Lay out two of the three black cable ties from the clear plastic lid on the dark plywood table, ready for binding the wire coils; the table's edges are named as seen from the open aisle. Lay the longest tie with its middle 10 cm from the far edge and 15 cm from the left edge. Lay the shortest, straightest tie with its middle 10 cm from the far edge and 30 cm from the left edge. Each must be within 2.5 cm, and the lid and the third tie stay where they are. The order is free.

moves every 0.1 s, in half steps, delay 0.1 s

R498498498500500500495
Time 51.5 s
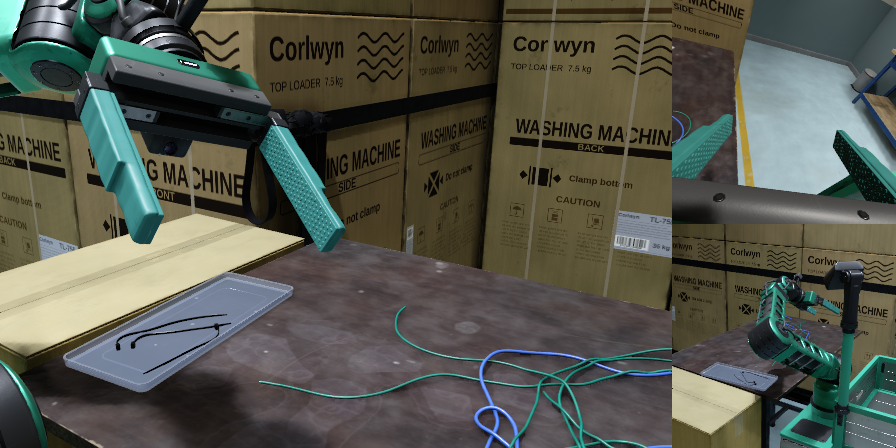C517 R492528345545550426425475439128e360511408

R500496502502496500500
R505496510506490497484
R510494519512480497500
R513494529516472497484
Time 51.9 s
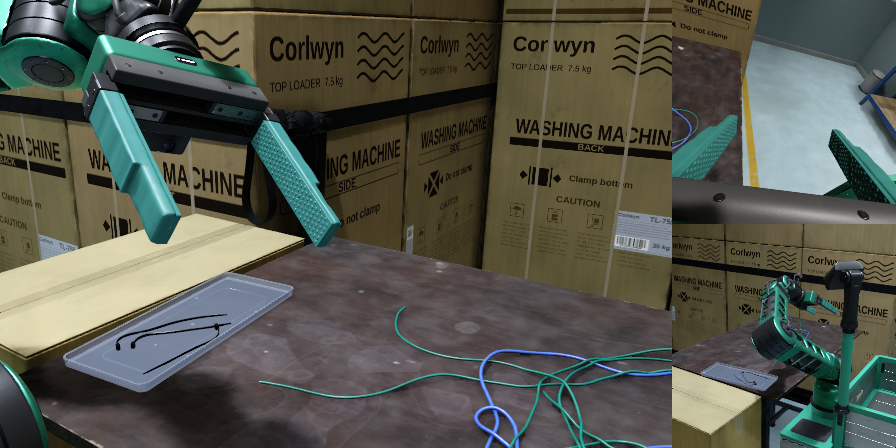C517 R493527346548551428427477436116e358510405

R514496537518468498500
R516498543518466498488
R516500547518466500500
R513502551516468502488e497460430
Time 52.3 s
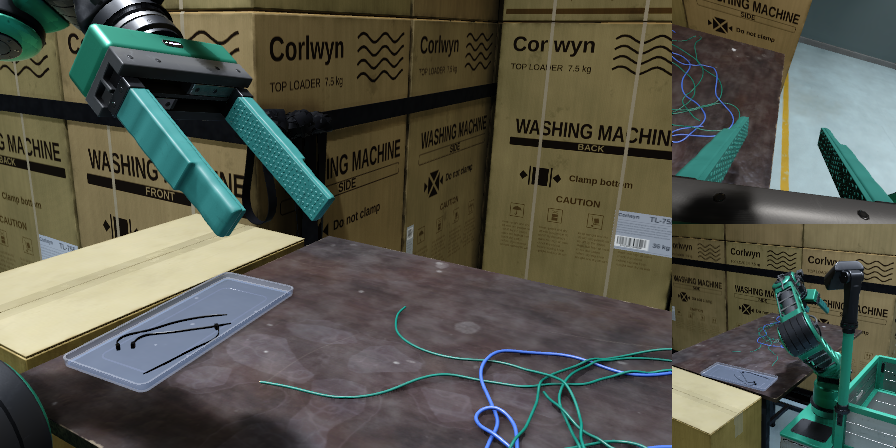C517 R497527355564558450446488417088e350504386

R514506559516466504500e503468449
R510510563517466506487e510478479
R506514566517466506500e514482499
R503518574515466509486e519482508
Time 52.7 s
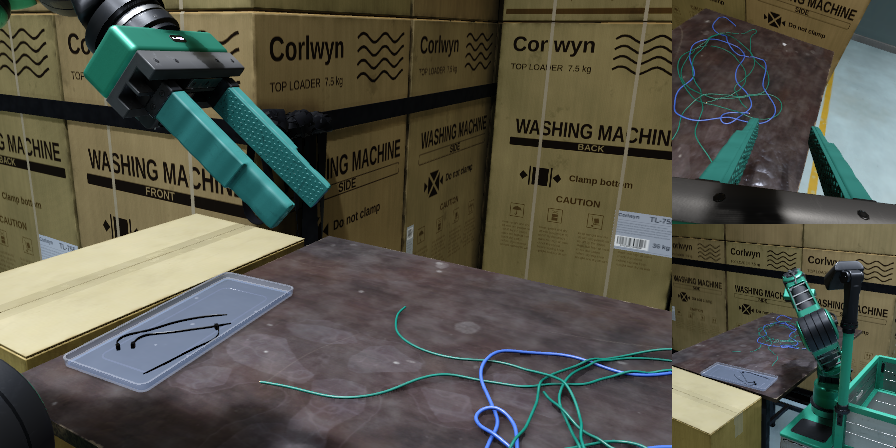C517 R499529369571565474468497405063e347500373

R496524581513464511500e522482520
R490528583511464511486e526478518
R480532588511464513500e525476512
R473536593509464513486e527474510
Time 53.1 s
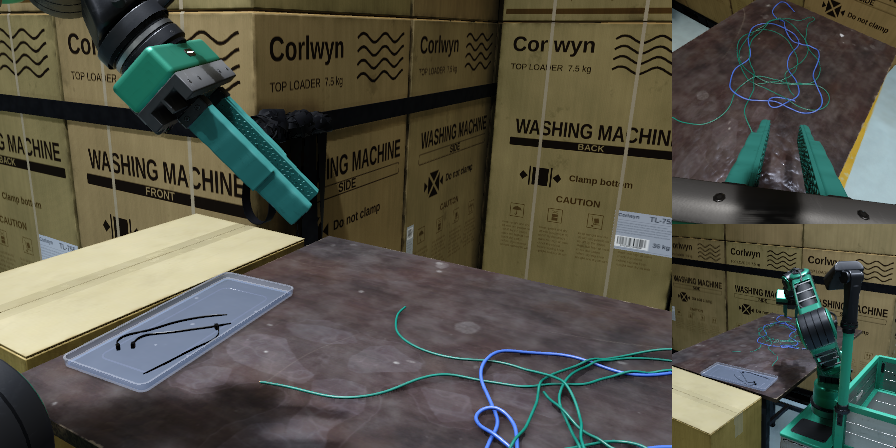C517 R498535387570572498493504400035e348499374

R461544596505464514500e523480514
R452546593503466512489e520486520
R444548588501466512500e514492519
R436550584499466510500e510498521
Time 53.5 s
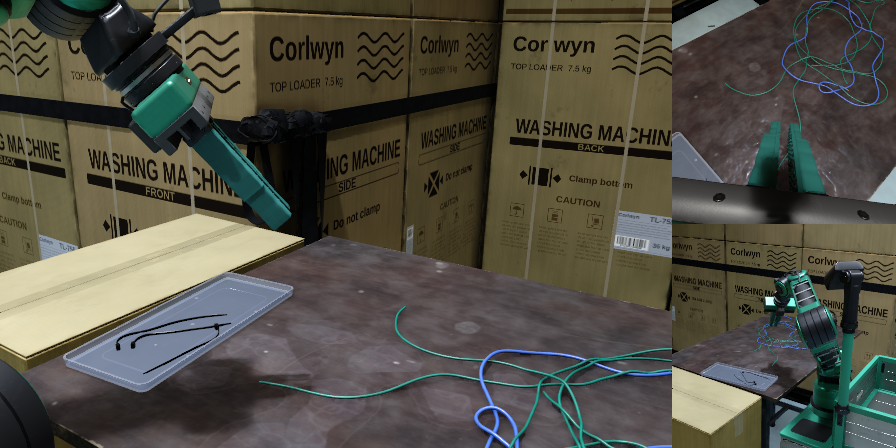C517 R490544408561577517518507402011e349498374

R431550577499470508500e504506522
R426554571497470508500e500512520
R422554564495470507500e494518519
R415554558494472505500e488526517
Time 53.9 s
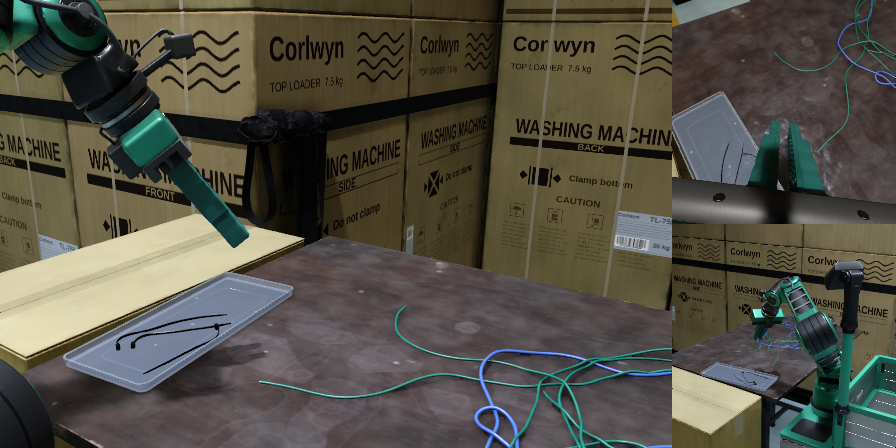C517 R475555424552581527539506408011e346502374

R414554550494474503500e480540524
R412554544494472501500e478558540
R417552534496474500500e478566544
R428546525496480500500e481560538
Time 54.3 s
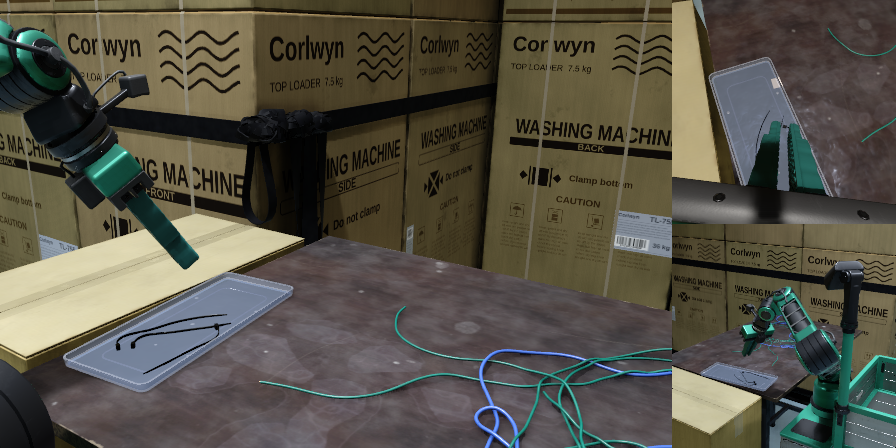C517 R457567435545583533556502418011e338513374

R445534515496484500500e489548537
R457526510496488500500e496546547
R474514504498492500500e504532548
R490504501
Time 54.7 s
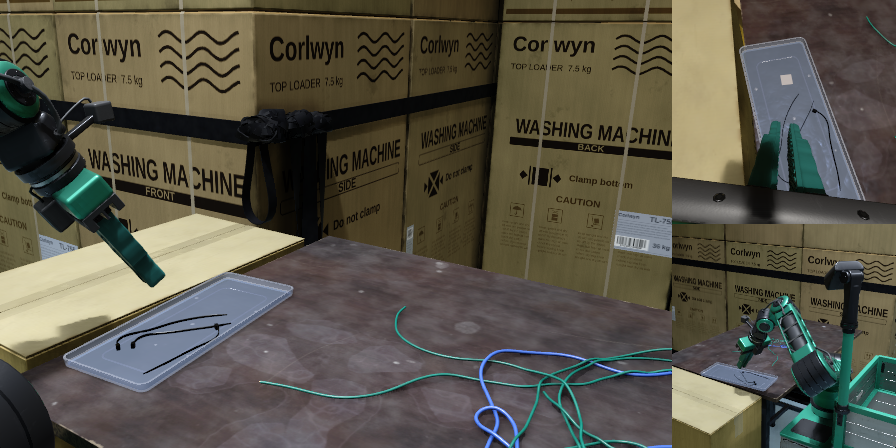C517 R446574439542583536565500424011e332527377

hold
hold
hold
hold
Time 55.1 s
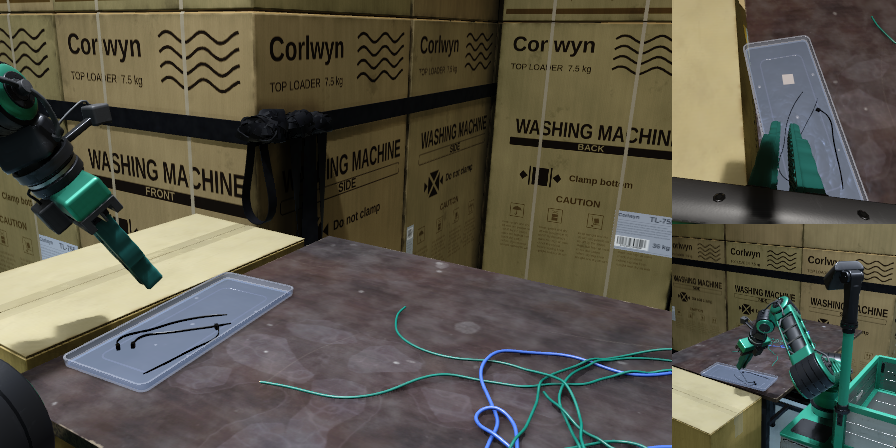C517 R445574439542583536566500424011e332528378

R498498496
R498496496
R498496496
hold
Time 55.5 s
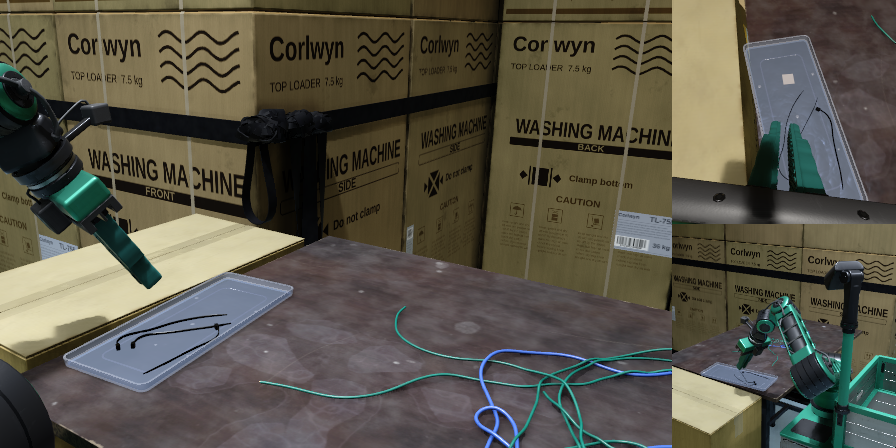C517 R445574439542583536565500424011e332528378

hold
R500500498
R504514500e514486523
R510530501500500502500e516480521
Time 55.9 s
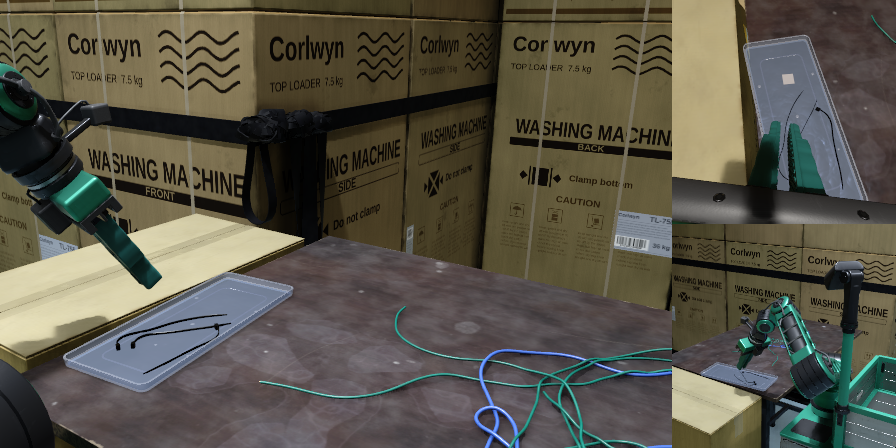C517 R445575439542583536565500424011e332528378

R514544503e519480528
R514550505498500500500e521480528
R510544503498502500500e519484528
R504532502e516486525
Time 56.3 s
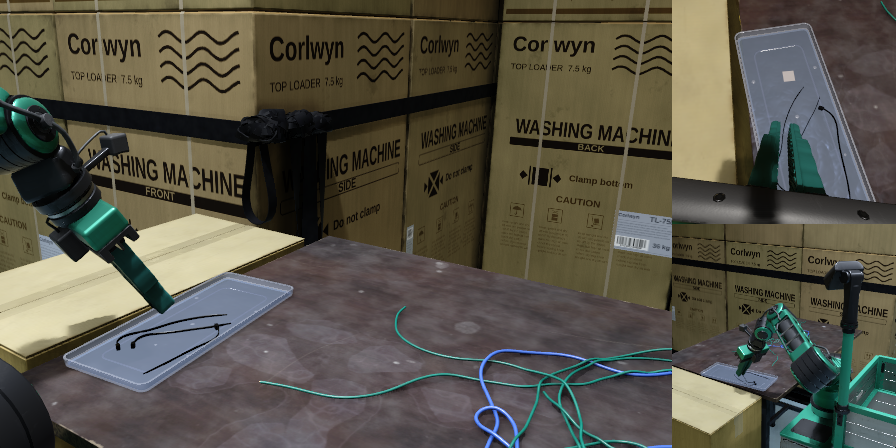C517 R449585440540585535565500424011e333524377

R500522498e513494527
R498516498
R500508498
hold
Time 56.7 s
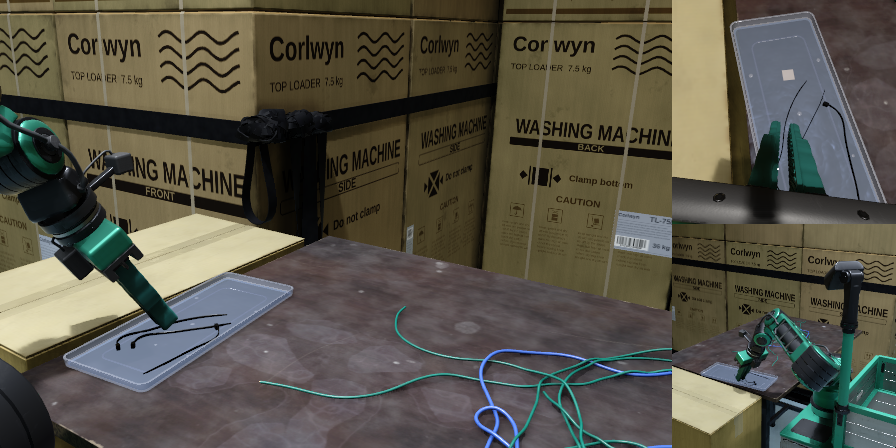C517 R449589441541584535565500424011e333523376

hold
hold
hold
R500498498500500500497
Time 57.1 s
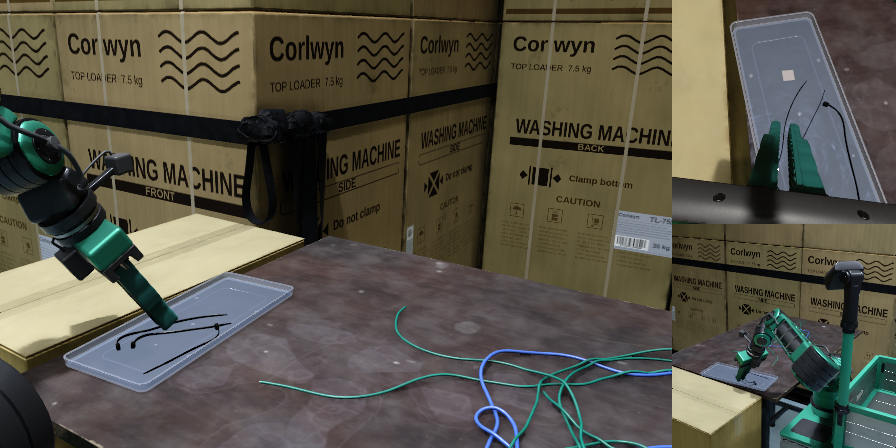C517 R449589441541584535565500424011e333524376

hold
hold
hold
hold
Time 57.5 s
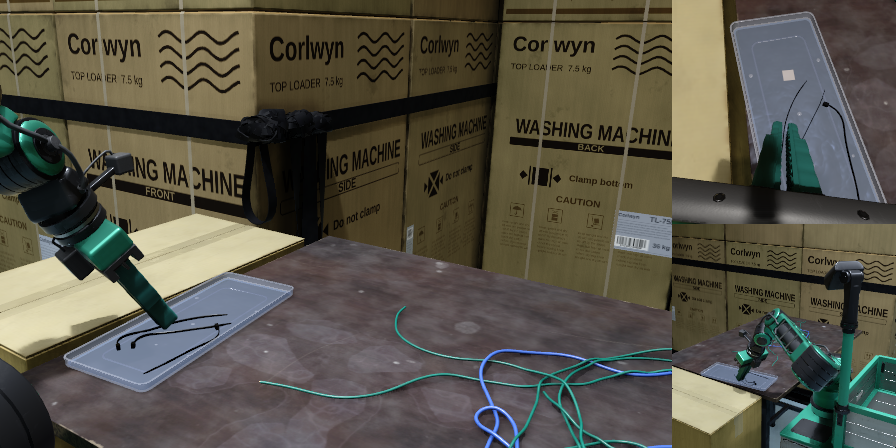C517 R449589441541584535565500424005e333523376

R498498498500500500497
hold
hold
R500496498
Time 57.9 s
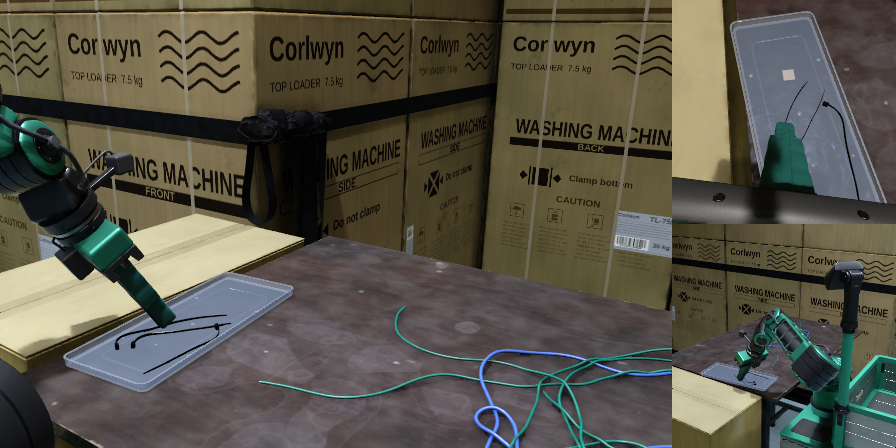C517 R449589441540585535565500424000e333523376

R500484498
R500468498502500498500e513498533
R500450500502498498500e513494531
R504438502502498496500e519482526
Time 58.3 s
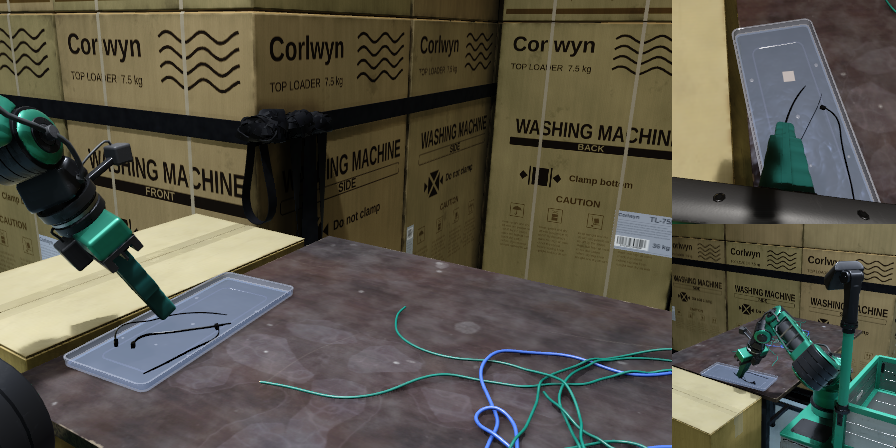C517 R449585441541584535565500424000e333523376

R506438503504498496500e519484532
R507448505504498496500e519488536
R504468504502498498500e517490535
hold
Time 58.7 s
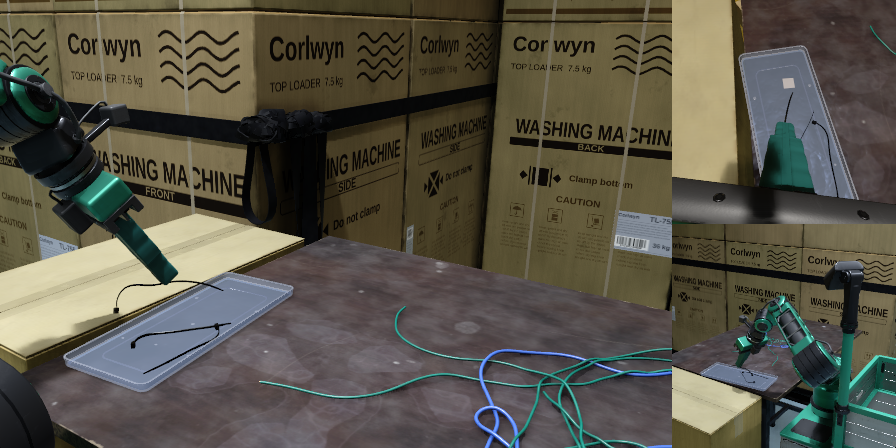C517 R451574442542582538566500425000e334521376

hold
hold
hold
hold
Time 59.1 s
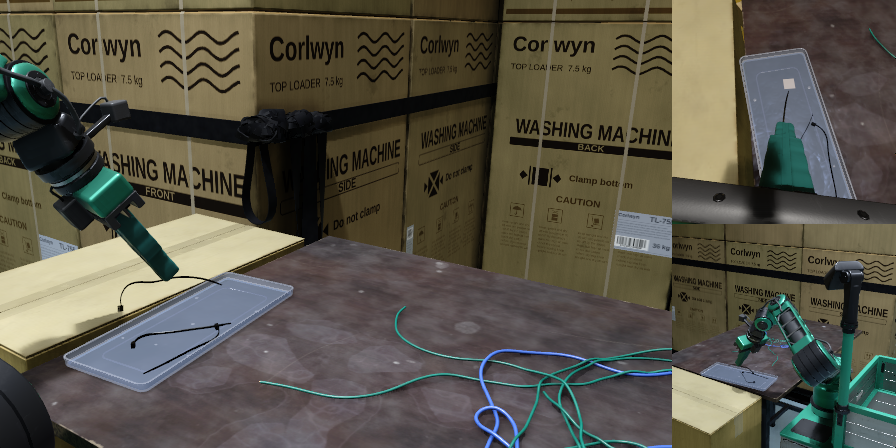C517 R451573442542582538567500425000e335520376

hold
hold
hold
hold
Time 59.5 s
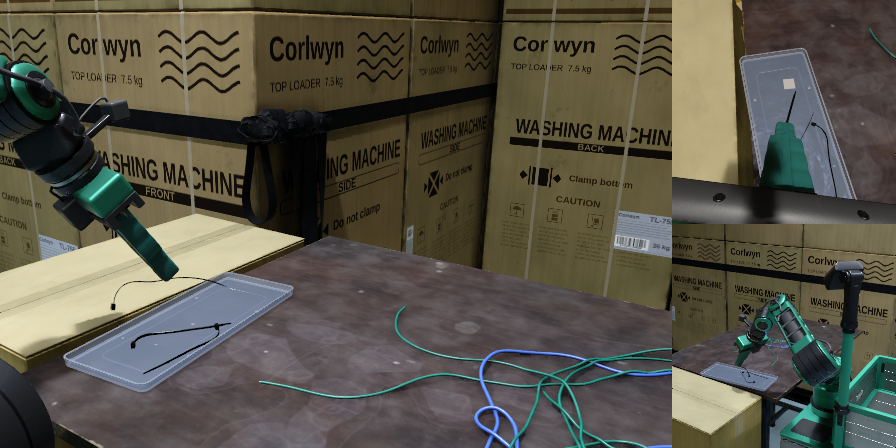C517 R451573442542582538567500425000e335520376

hold
hold
hold
hold
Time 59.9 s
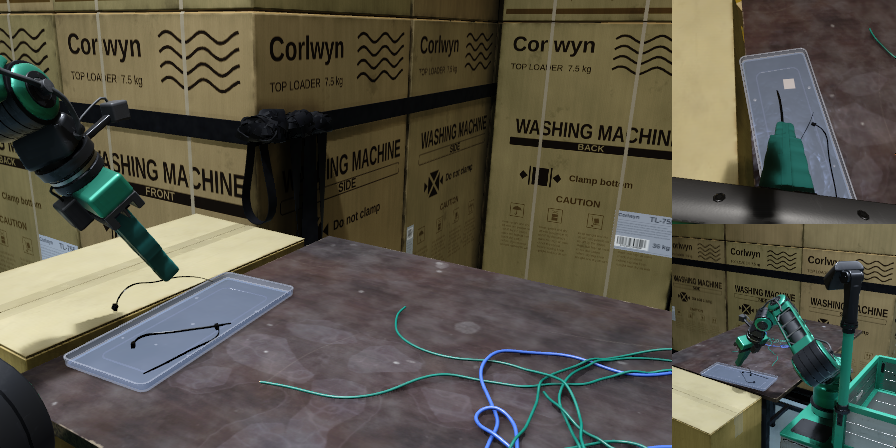C517 R451573442542582538567500425000e335520376

hold
hold
hold
hold
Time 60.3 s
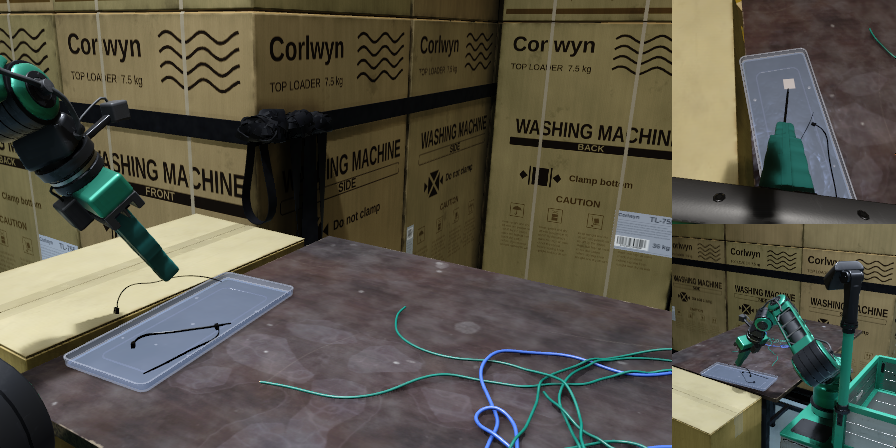C517 R451573442542582538567500425000e335520376

hold
hold
hold
hold
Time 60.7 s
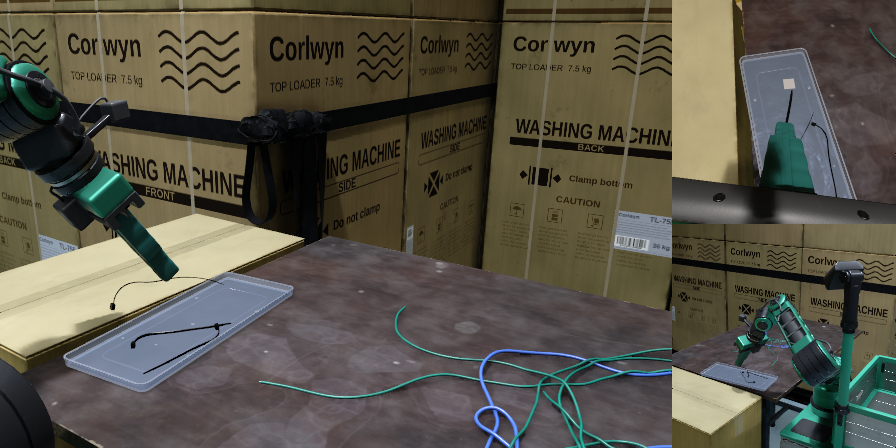C517 R451573442542582538567500425000e335520376

hold
hold
hold
hold
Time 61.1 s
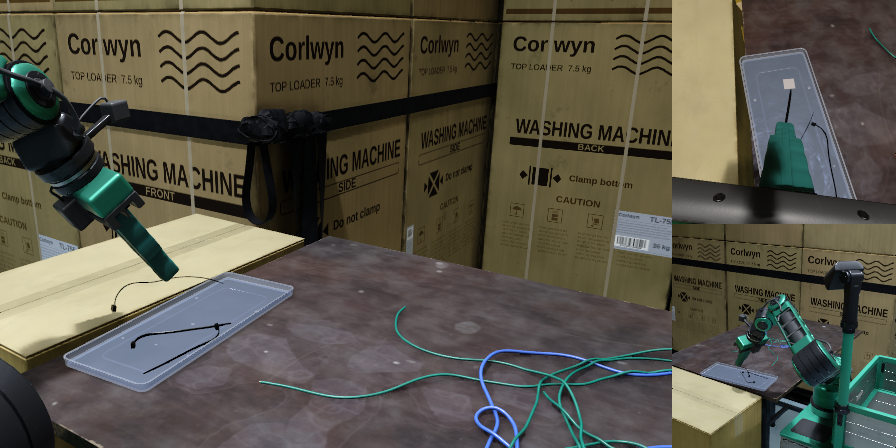C517 R451573442542582538567500425000e335520376

hold
hold
hold
hold
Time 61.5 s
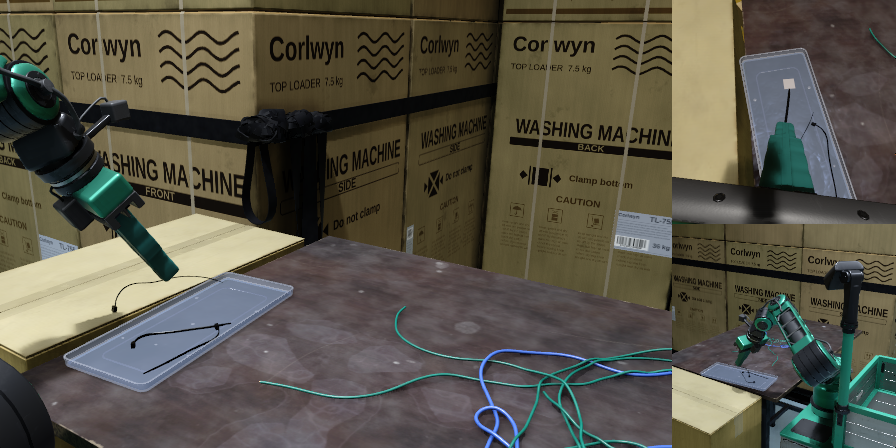C517 R451573442542582538567500425000e335520376

R513492509
R528488523502498498500
R548484540504498496500e548476582
R561480551506496495500e561474595
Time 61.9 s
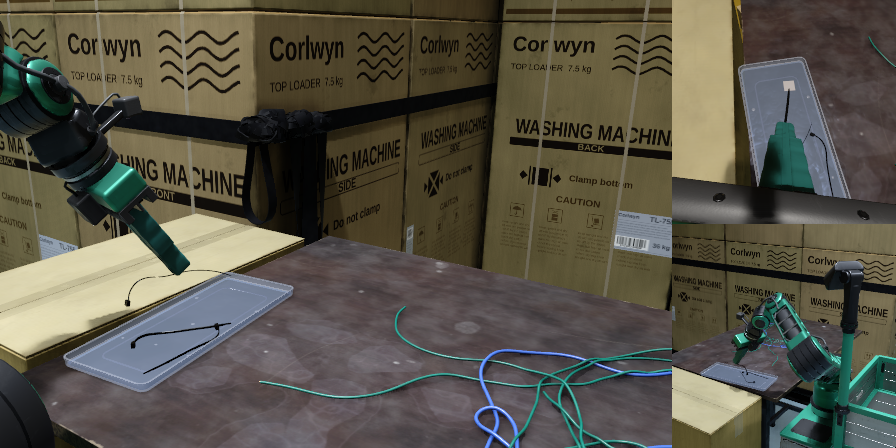C517 R455572446543582539567500426000e337518379

R574478559506496495500e572470602
R578480563506496495500e578472601
R578484565505496493500e581478597
R580488565507496493500e583484593
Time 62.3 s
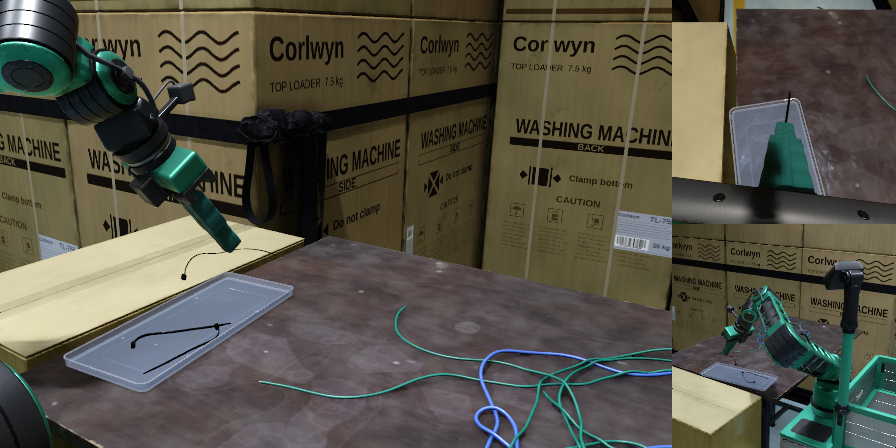C517 R471568459544579542569500428000e349512395

R581492567507496493500e585492592
R581496567508496495500e589498590
R579498567508496495500e588502586
R583498569507494493500e590506582
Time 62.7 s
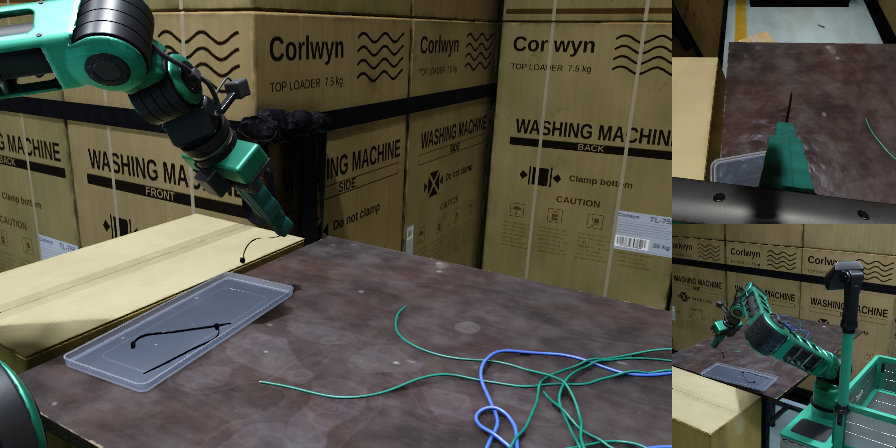C517 R487567472546576546571500429000e364509410

R581498569507494493500e592510578
R579498567505496493500e591516574
R581504567505496493500e591522572
R576514565507496493500e589530570
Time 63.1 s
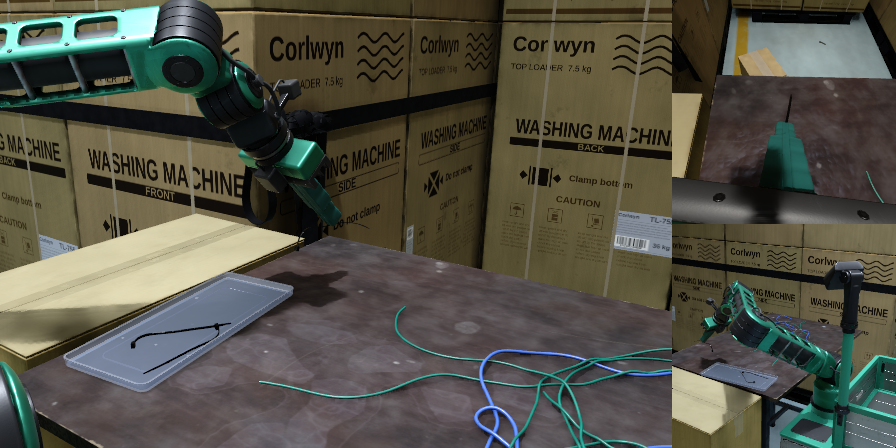C517 R507567489547572551573500432000e380509423

R563538552508496495500e574546565
R546562540
R528568523
R509558507502500498500
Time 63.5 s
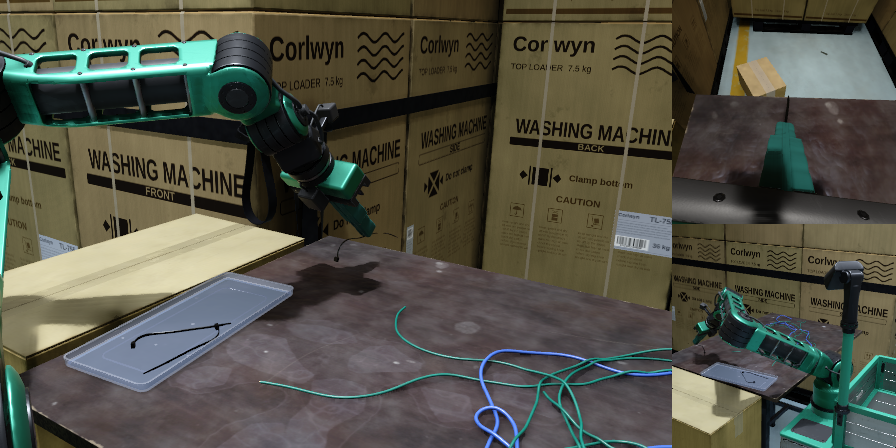C517 R520578500547570554575500434000e394514434

R500544500
R498532498
R498522496
R498516498
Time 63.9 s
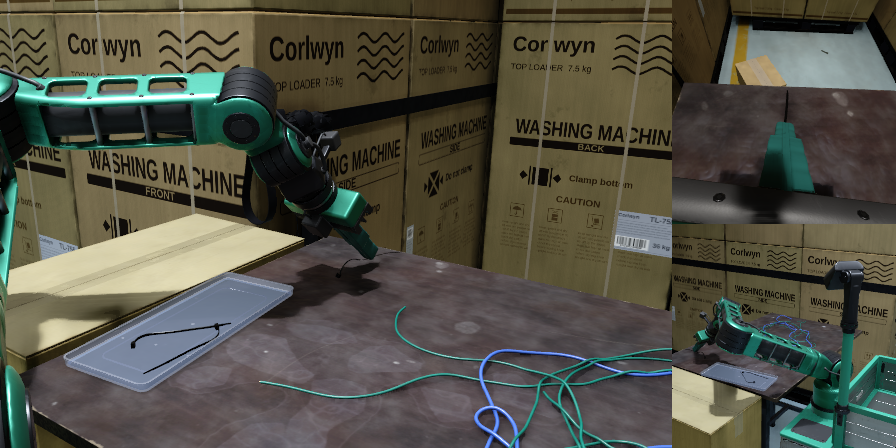C517 R520587500548569554575500434000e394521438

R498508498
hold
hold
hold
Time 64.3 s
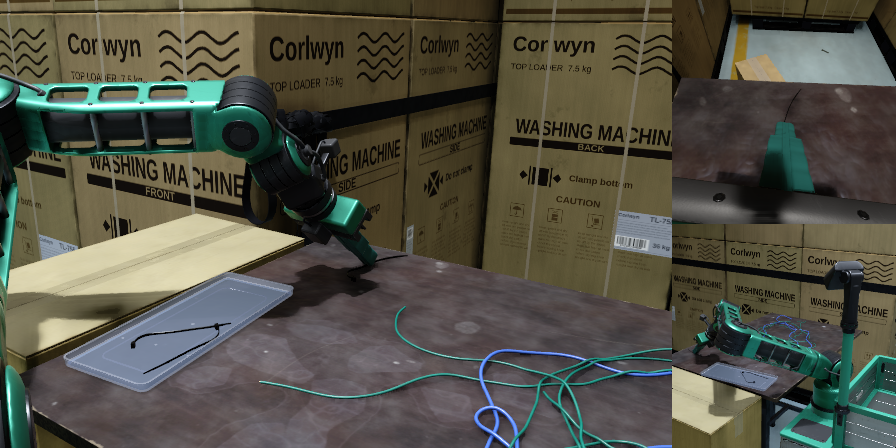C517 R520589500548569554575500434000e394522438

R500496498500498500516
hold
hold
hold
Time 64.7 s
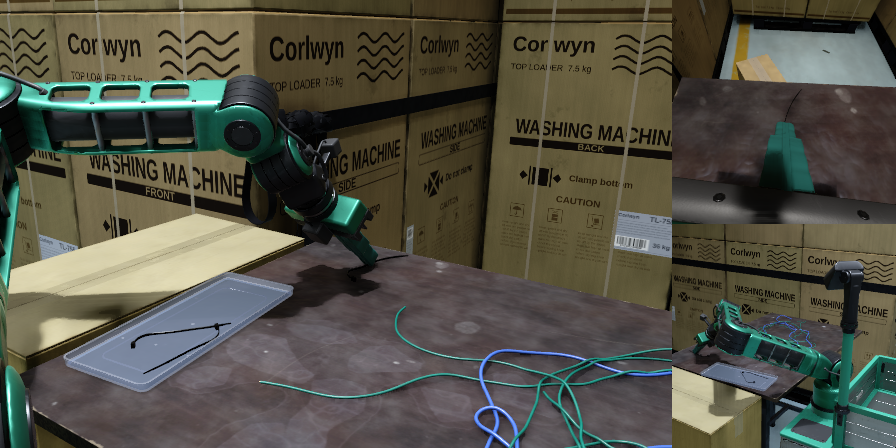C517 R520589500548569555575500434000e394522438

hold
hold
hold
hold
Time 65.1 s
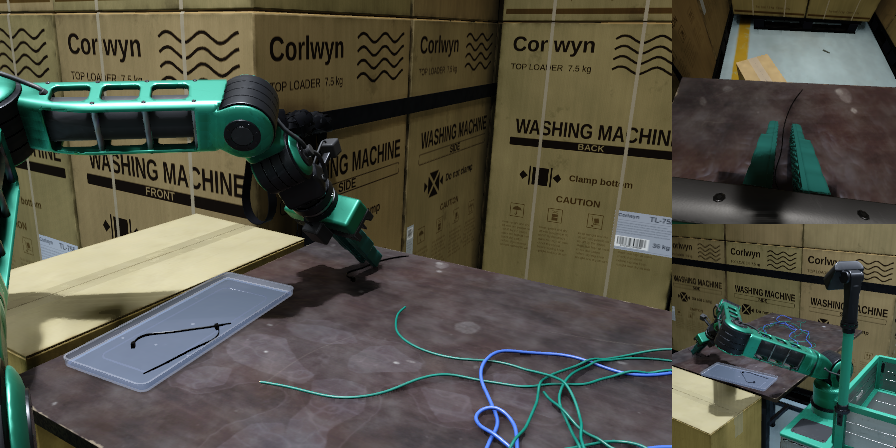C517 R520589500548569555575500434016e394522438

R498480496
R493462493
R486442483498500500500
R475434470494500503500
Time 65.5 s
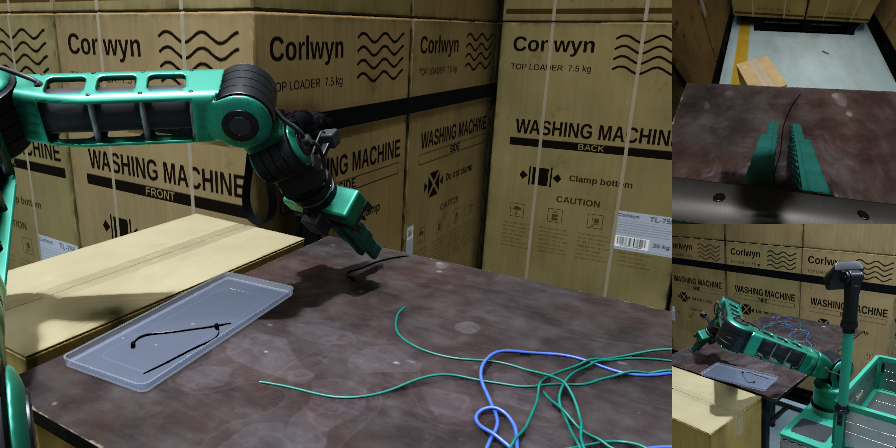C517 R520584500548569554575500434016e394519437

R457454446489498509500e500466482
R441480423485496513497e496470478
R434496414483494514500e492472477
R429498410481494514500e492472475
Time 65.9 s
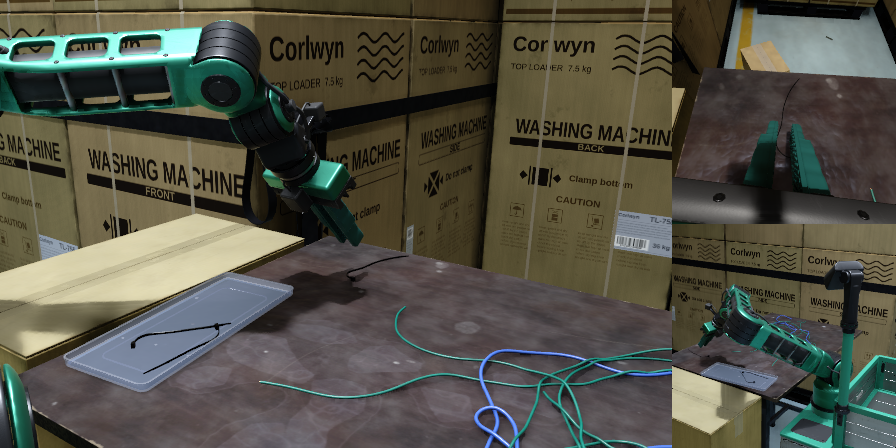C517 R510576487542576550577500436016e390510430

R431502412479496514500e492474477
R431502412479496514500e492478479
R429502410481496514500e490464463
R431502412481496514500e492454453
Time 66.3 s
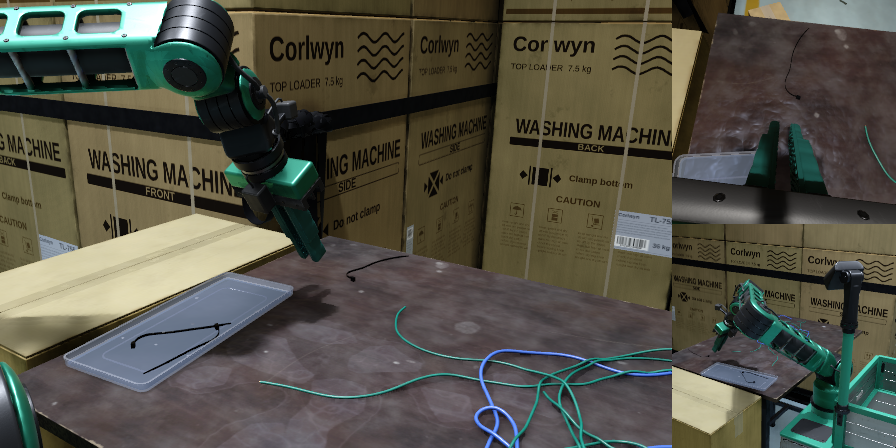C517 R495576469533585540579499439013e383502420

R431504410481496514500e490464459
R431506412483496514497e487482471
R431506412483496512500e484492479
R431508410483496512500e482496480
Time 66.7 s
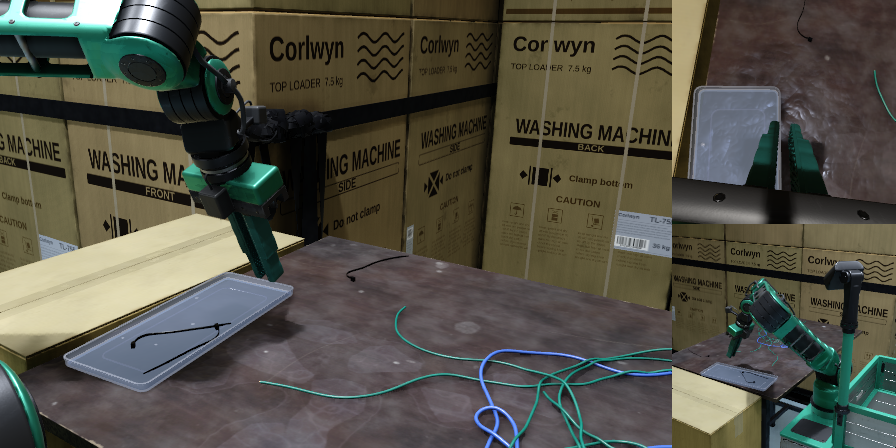C517 R481578451523592531581500441013e376494407

R429508410485496511500e480484462
R433510412487498509500e481474448
R436510416487498509500e480486456
R440510421489498507500e477502474
